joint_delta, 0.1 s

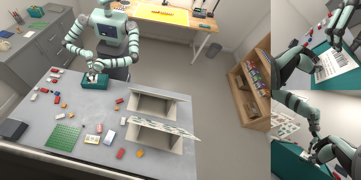R joints 38 45 -63 123 -28 -56 116, 472 -27 898, 62 51 -59, 63 13 77, 24, tips 13 21 105, 18 57 105, 3 58 105. L joints 72 33 -57 84 86 -68 21, 560 -8 882, 0 -1 -100, -53 85 -1, 16, tips 11 -25 104, 18 -54 105, 3 -53 105. Torso joints 219. Base. Camera 1160 461 1741, -57 -7 -82, -22 97 7

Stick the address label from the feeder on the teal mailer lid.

R502501500500503500500501t500500500i500500500m500500500 L497498498492499502493504t500501500i500500500m500495502 B500500500
